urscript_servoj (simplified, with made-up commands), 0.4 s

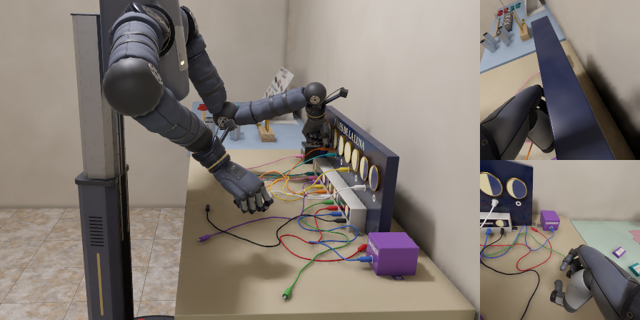R joints 51 75 -111 140 -11 -68 135, 337 -255 111, 17 30 -94, 86 -50 0, 10, tips 18 29 106, 18 65 108, 6 43 74, -10 40 66, -21 39 59. L joints 23 14 -13 92 -10 -108 116, 559 302 111, 34 -17 -93, 24 -94 25, 5, tips 15 -33 106, 18 -61 109, 6 -45 63, -10 -43 56, -22 -42 51. Torso joints 825. Base. Camera 375 -1306 558, -6 95 -30, 100 8 2
right: servoj([0.8910, 1.3133, -1.9312, 2.4354, -0.1875, -1.1946, 2.3648])
right: rq_move(229)
right: set_thumb([0.018, 0.029, 0.106])
right: set_index([0.018, 0.065, 0.108])
right: set_middle([0.006, 0.043, 0.074])
right: set_ring([-0.010, 0.040, 0.066])
right: set_little([-0.021, 0.039, 0.059])
left: servoj([0.4061, 0.2357, -0.2272, 1.6081, -0.1667, -1.8882, 2.0255])
left: rq_move(241)
left: set_thumb([0.015, -0.033, 0.106])
left: set_index([0.018, -0.061, 0.109])
left: set_middle([0.006, -0.045, 0.063])
left: set_ring([-0.010, -0.043, 0.056])
left: set_little([-0.022, -0.042, 0.051])
set_torso([0.825])
set_base([0.000, 0.000, 0.0000])

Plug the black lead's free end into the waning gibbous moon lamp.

right: servoj([0.8269, 1.1257, -2.0339, 2.4318, -0.3548, -1.1894, 2.2294])
right: set_thumb([0.017, 0.029, 0.106])
right: set_index([0.018, 0.064, 0.108])
right: set_little([-0.021, 0.039, 0.060])
left: servoj([0.2576, 0.3151, -0.2359, 1.8973, -0.1329, -1.9557, 1.9095])
left: rq_move(228)
left: set_thumb([0.017, -0.030, 0.106])
left: set_index([0.018, -0.066, 0.108])
left: set_middle([0.006, -0.044, 0.072])
left: set_ring([-0.010, -0.041, 0.064])
left: set_little([-0.022, -0.040, 0.057])
set_base([0.000, 0.000, -0.0003])
